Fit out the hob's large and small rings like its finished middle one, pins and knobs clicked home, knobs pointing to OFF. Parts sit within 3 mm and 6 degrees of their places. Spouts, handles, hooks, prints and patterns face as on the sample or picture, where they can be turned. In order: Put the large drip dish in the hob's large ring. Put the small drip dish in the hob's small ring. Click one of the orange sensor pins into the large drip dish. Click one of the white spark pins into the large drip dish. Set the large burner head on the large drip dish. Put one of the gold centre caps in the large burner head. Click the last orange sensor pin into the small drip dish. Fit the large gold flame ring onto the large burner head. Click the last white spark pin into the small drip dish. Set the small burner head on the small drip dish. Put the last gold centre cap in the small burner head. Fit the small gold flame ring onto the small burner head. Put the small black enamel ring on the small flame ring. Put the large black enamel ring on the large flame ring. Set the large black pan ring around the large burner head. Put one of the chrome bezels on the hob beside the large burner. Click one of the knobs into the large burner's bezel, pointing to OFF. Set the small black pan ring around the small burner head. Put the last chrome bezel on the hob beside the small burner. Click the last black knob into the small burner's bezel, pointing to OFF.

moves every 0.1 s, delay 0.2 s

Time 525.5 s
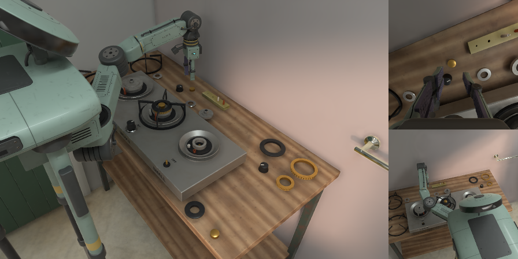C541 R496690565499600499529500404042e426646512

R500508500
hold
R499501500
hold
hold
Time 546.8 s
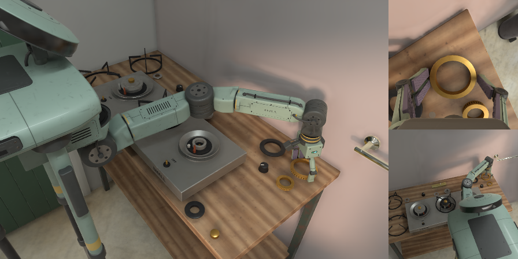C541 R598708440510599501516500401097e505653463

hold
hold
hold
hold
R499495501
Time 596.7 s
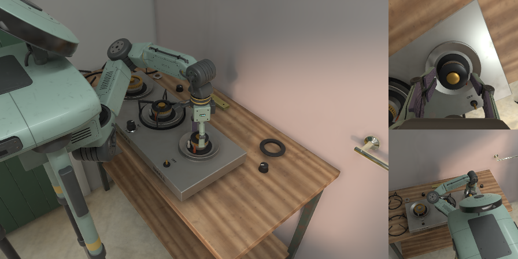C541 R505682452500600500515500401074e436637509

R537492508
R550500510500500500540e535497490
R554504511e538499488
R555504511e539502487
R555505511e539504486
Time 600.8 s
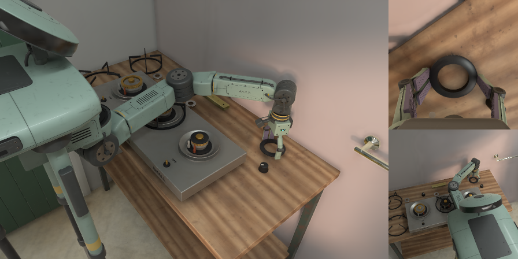C541 R576708467500600500515500401096e488654487

R491481505
R477477513
R463477520
R456480525e459487528
R454480525e455487526
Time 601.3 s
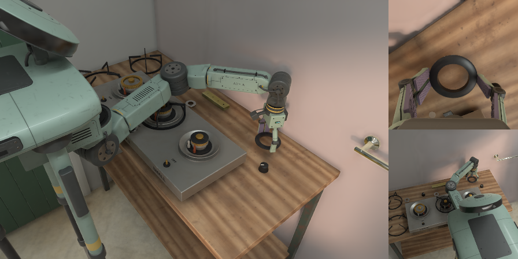C541 R568701470501600500515500401096e483649491

R453481525e455489523
R454481525e456490519
R453480526e454492517
R453481525e454494514
R453481525e453493511
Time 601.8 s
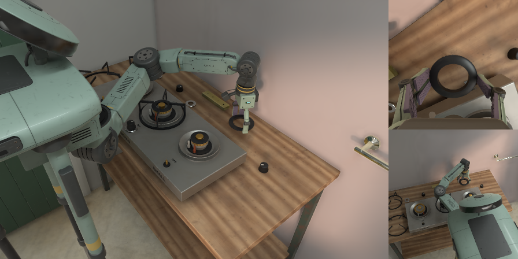C541 R543690484501600500515500401096e458643504

R454481525e456492507
R453480526e454494505
R453481526e455496503
R452483526e455498501
R453486526e456500499
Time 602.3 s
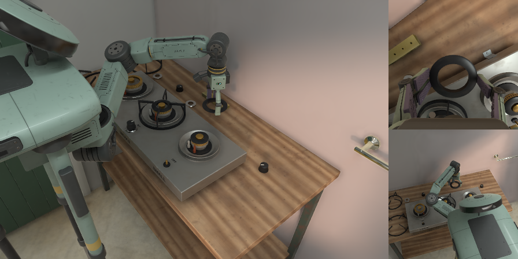C541 R517680498501600500515500401096e433640510

R451490527e452494494
R451494526e451489489
R450496527e452495488
R451497527e457505490
R452498526e461507489
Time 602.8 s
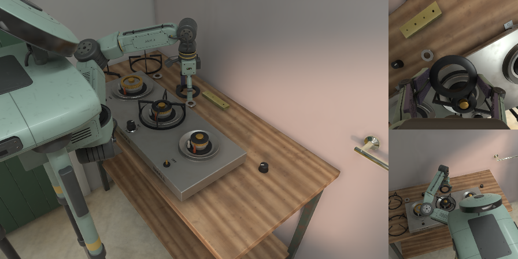C541 R491674512500600500515500401096e406637508

R451499526e460494481
R451498526e462493479
R451498526e467502483
R450499528e470505484
R452498527e473493479
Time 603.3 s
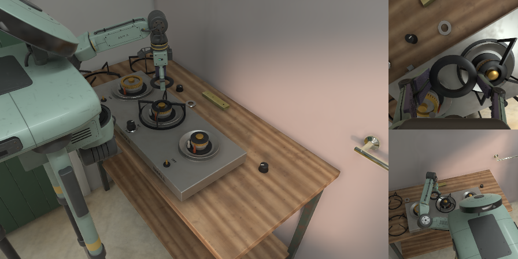C541 R464673526500600500515500401096e384637499

R451498526e476494480
R453499525e479501484
R461506521e484508490
R470510517e488508493
R484511509
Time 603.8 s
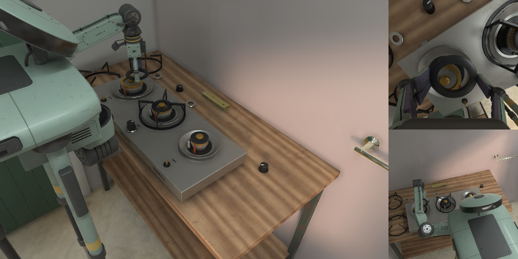C541 R440673539501600500515500401096e369638489

R496509502
R501506500
hold
hold
hold
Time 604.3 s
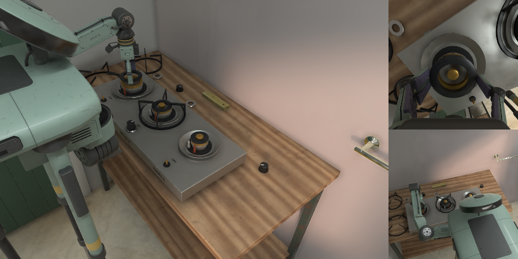C541 R431678544500600500515500401096e365641487

R501506500
R501512500
R500514500
R500511500
R500506500
hold
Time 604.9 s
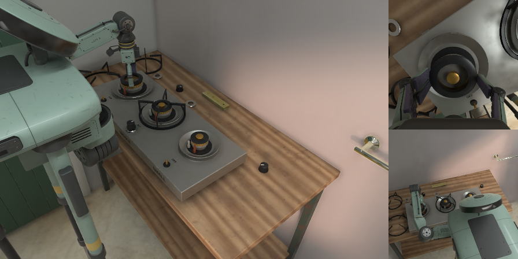C541 R432682544500600500515500401096e364644488

hold
R500500500500500500512
hold
hold
hold
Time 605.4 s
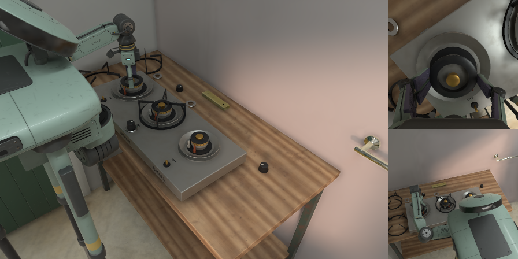C541 R432684544500600500515500401097e364645488

hold
hold
R500495500
R500486500e503490499
R499473501e505484498
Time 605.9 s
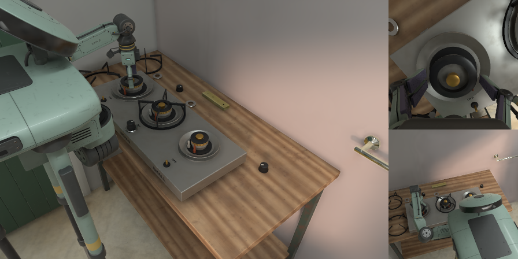C541 R432683544500600500515500401108e364645488

R496461504500501500500e508480499
R488466512500503500460e507485500
R477483524500506500460e505496503
R469501532500508500460e502498501
R466512535500509500460e501497500
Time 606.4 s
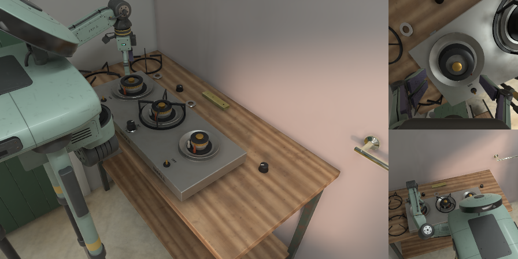C541 R428668548500600500512500401105e367637487

R465516535500509501460e502503503
R466518535501509501460e503510507
R467520534501509500460e505512510
R466520534501510500460e507513511
R471521529501508501464e507512510
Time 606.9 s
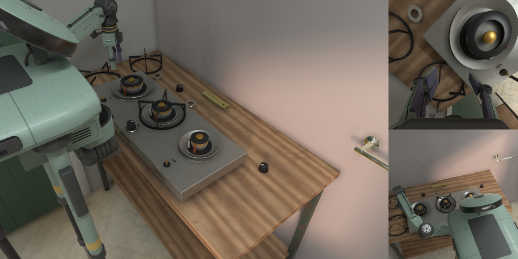C541 R409675566500600499495499400064e369639489

R480523521501505501500e504512507
R489520511501503501500e500510504
R496513504e498506501
R499506501
R500503500
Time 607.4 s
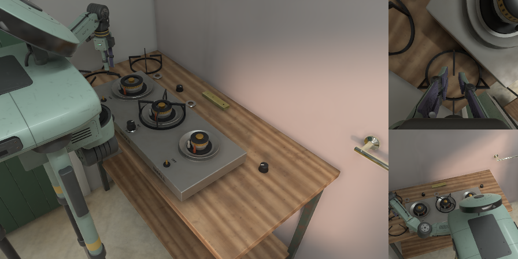C541 R398685577500600499484499401023e371645494

hold
hold
hold
R502510498
R503519497
R502519498
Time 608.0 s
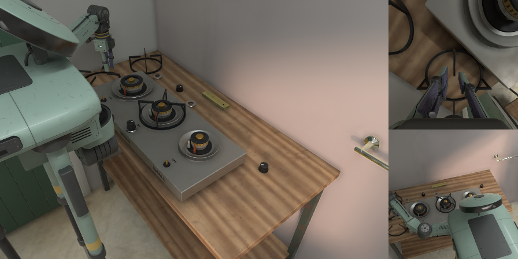C541 R398686578500600500484500401023e371646494

R501512499
hold
R500501500
R500500500500500499491
hold
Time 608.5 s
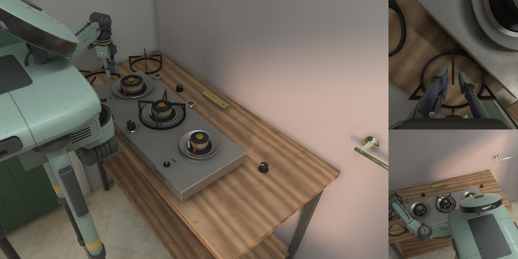C541 R399694577500600500484500401023e369650493

hold
R500501500
R500501500500500500486
hold
hold
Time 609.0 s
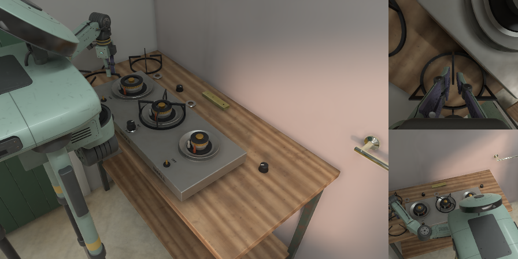C541 R399694577501600500484500401014e368650493

hold
hold
hold
hold
hold
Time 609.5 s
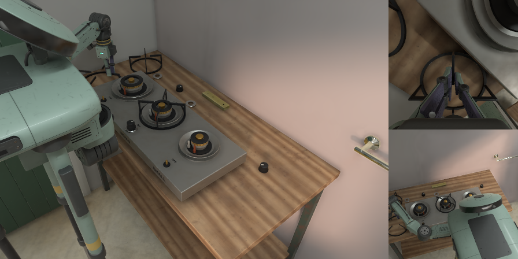C541 R399694577501600500484500401005e368650493

R499499501
R497499503
R496499505
R497499505
R498497502
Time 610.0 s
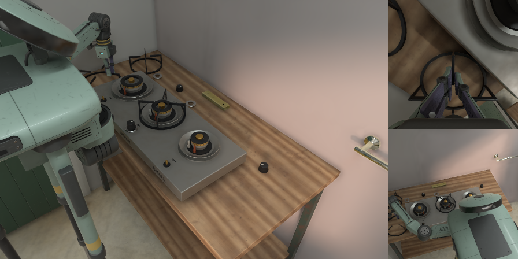C541 R398694577501600500484500401004e369650493

R499487500
R499474500e506483500
R501460500e511476501
R503449498500500502500e515474502
R510448492e513474500
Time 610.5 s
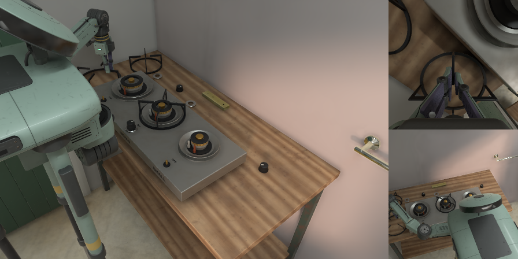C541 R397691578501600500484500401004e371647494

R519452485500499501500e509475496
R530465477e502482493
R538478471500499500500e496487491
R542487468e495490491
R543491467500499500500e497493494
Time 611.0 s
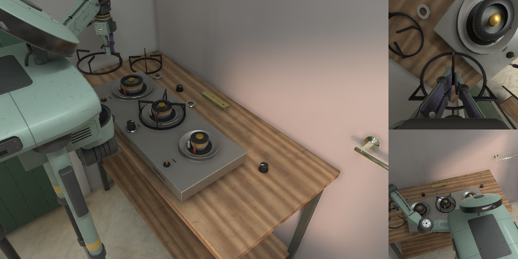C541 R406664572500600500485500401004e376635493

R544496466e499495496
R544500466499499500500e501496498
R544506466499499500500e502499501
R541512469500499500500e503500502
R534520475500499500500e502503503
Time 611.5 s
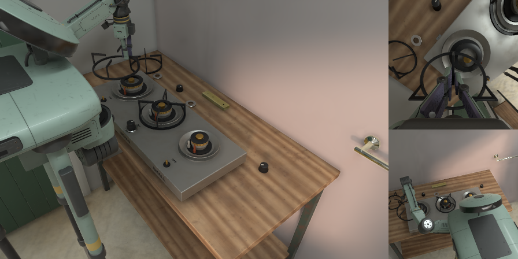C541 R430660554500600500488500401004e374631490

R525524481e501506504
R512520490
R503512497
R500505500
R500502500
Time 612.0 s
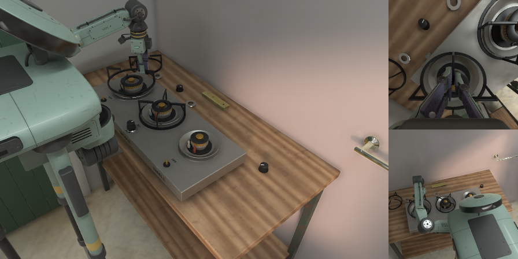C541 R445670542500600501489501401004e374633491

R500500500
R500499500500500501500
hold
R500499500
R500500500
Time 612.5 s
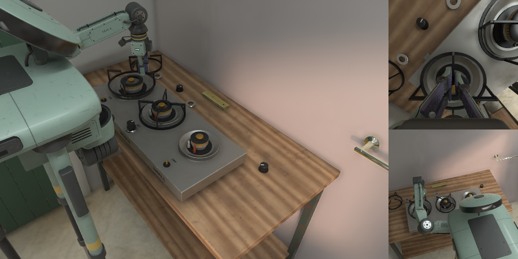C541 R445672542500600500489500401004e374634491

R500504500
R500509500
R500511500
R500510500
R499509500
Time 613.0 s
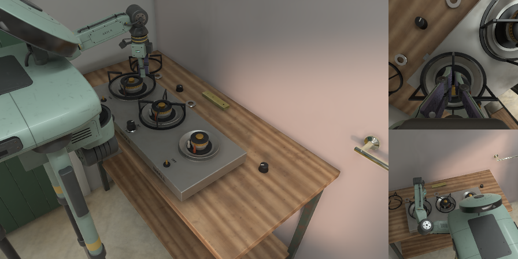C541 R445674542500600500489500401004e373635492

R499508500e499501500
R500504500e500499500
R501500500500500501500e501498500
Re501499500
R500500500
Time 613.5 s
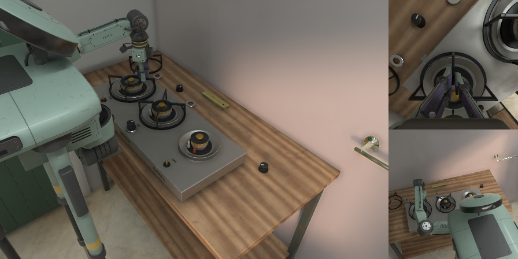C541 R445679542500600500489500401004e372637492

R500501500500500500510
R500501500500500500508
hold
R500500500
R500497500
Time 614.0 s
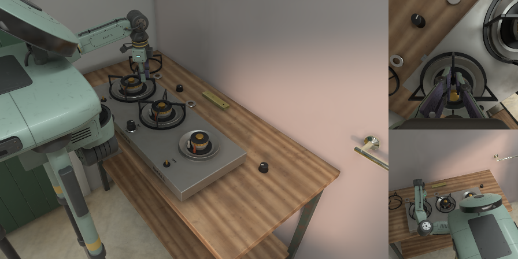C541 R445679542500600500489500401012e372638492

R500487500
R504477502
R520475509e524484509
R537480517e539485517
R543491519e543492521
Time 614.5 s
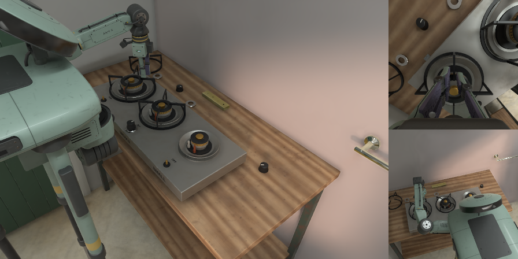C541 R447673543500600500489500401014e374635493

R538502517e536499518
R521508510
R507510503
R500508500
R499504500
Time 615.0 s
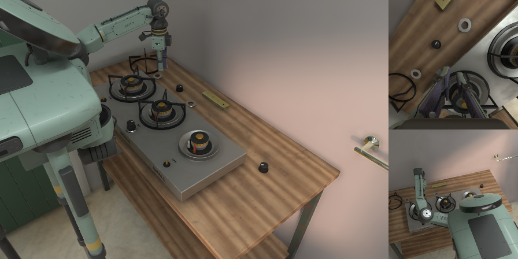C541 R464671551500600500489500401014e392632501

hold
hold
R500500500
B499504500
B498510500
B496517500
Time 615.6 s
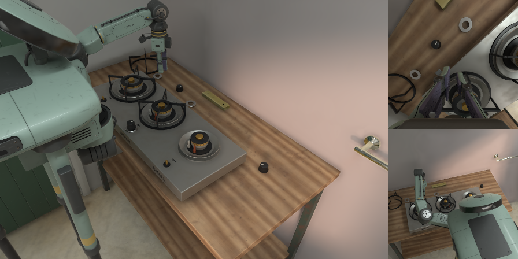C541 R464672551500600500489500401014e392633501

B495524500
B493529500
B492534500
B492537500
B492538500
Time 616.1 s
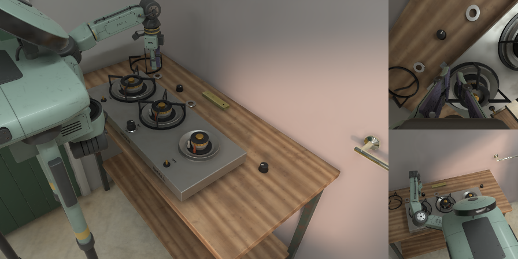C541 R454672559500600500489500401014e383633508

B491539500
B491539500
B492537500
B493533500
B494528500
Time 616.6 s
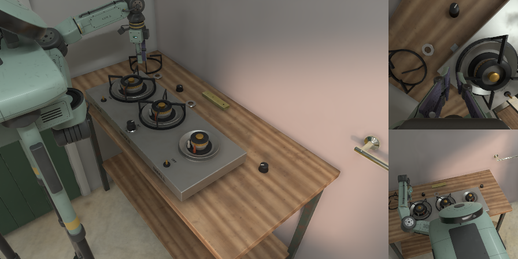C541 R439672571500600500489500401014e366633521

B495523500
B496517500
B497510500
hold
hold
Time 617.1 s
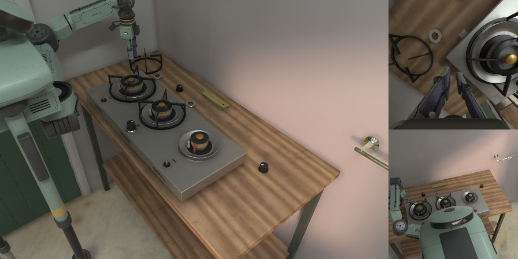C541 R427673581500600500489500401014e355633531

hold
hold
hold
R502492501500501500540
R506485503500503500540
